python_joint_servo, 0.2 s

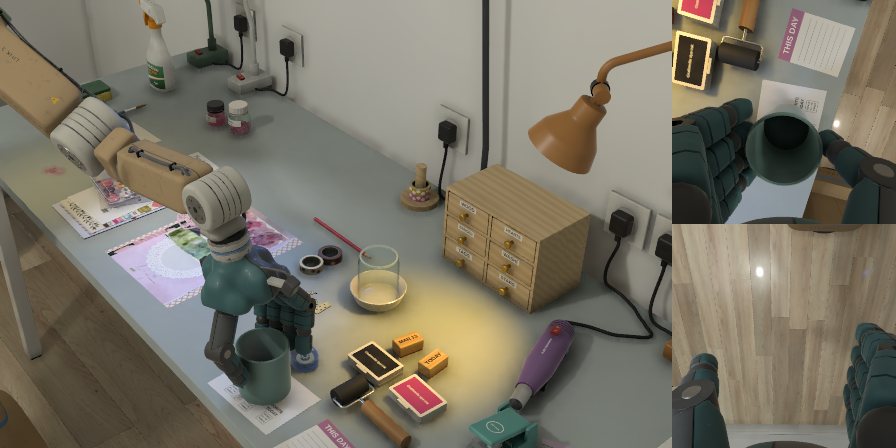R joints 54 15 62 17 -113 -81, 662 -241 917, 0 0 -100, 0 100 0, 156, tips 0 -96 181, 43 93 184, 14 93 184, -14 93 184, -43 93 184. L joints 45 29 54 22 -89 101, 686 436 833, 19 9 -98, 26 -97 -4, 72, tips 0 52 180, 43 -46 184, 14 -46 184, -14 -46 184, -43 -46 184. Torso joints 516. Camera 1581 -111 1765, -66 51 -56, 62 79 -1
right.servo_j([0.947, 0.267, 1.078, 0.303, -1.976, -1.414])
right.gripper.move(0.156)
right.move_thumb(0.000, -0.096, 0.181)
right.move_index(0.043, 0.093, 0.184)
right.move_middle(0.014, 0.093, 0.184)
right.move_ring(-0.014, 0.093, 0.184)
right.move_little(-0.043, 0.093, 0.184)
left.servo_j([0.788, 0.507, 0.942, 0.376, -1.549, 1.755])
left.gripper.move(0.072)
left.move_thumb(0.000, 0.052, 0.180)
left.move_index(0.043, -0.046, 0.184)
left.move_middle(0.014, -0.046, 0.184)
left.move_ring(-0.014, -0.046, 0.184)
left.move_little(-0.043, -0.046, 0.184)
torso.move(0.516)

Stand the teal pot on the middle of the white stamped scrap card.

left.servo_j([0.786, 0.505, 0.935, 0.374, -1.540, 1.754])
left.gripper.move(0.057)
left.move_thumb(0.000, 0.031, 0.177)
left.move_index(0.043, -0.036, 0.182)
left.move_middle(0.014, -0.036, 0.183)
left.move_ring(-0.014, -0.036, 0.183)
left.move_little(-0.043, -0.036, 0.182)
